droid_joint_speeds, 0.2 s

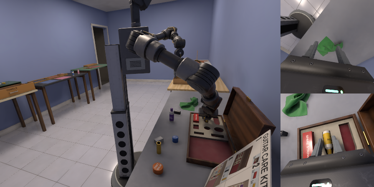R joints 62 37 -113 86 -10 4 -122, 514 -141 37, 20 67 -72, 96 -30 -1, 31. L joints 109 40 -125 132 -64 -4 101, 400 280 252, 1 0 -100, 97 26 0, 59. Torso joints 894. Base. Camera 125 -1067 546, -7 95 -32, 100 5 -6

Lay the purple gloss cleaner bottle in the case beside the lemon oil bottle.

[0.13, 0.08, 0.01, 0.27, -0.13, -0.23, 0.10, 0.72, 0.00, 0.00, 0.00, 0.00, 0.00, 0.00, 0.00, 0.46, 0.000, 0.000, 0.000, 0.00]
